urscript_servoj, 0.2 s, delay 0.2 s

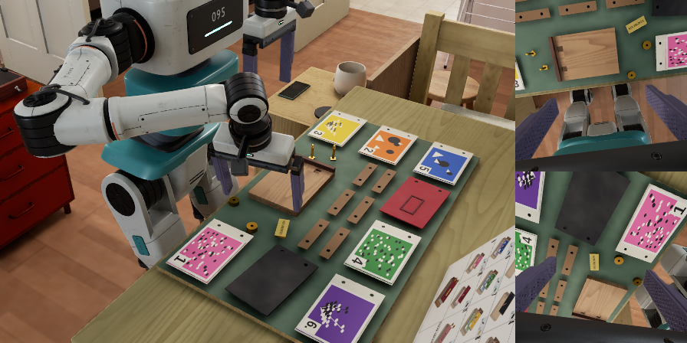R joints 94 64 -86 104 -70 88 -61, 427 -255 187, -6 31 -95, -98 -21 0, 128. L joints 112 7 -81 105 -66 96 -80, 302 -35 279, 0 0 -100, 0 -100 0, 128. Torso joints 378. Base. Camera 863 -970 844, -43 69 -58, 84 54 1
servoj([1.6409, 1.1200, -1.4991, 1.8148, -1.2256, 1.5377, -1.0687]) # right
rq_move(0) # right
servoj([1.9487, 0.1278, -1.4091, 1.8246, -1.1537, 1.6689, -1.3932]) # left
rq_move(0) # left
set_torso([0.378])
set_base([0.000, 0.000, 0.0000])

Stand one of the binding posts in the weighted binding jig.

servoj([1.8482, 0.9627, -1.7726, 1.7553, -1.2911, 1.4980, -0.8057]) # right
servoj([1.9504, 0.1284, -1.4076, 1.8228, -1.1514, 1.6702, -1.3942]) # left
set_base([0.000, 0.000, -0.0005])
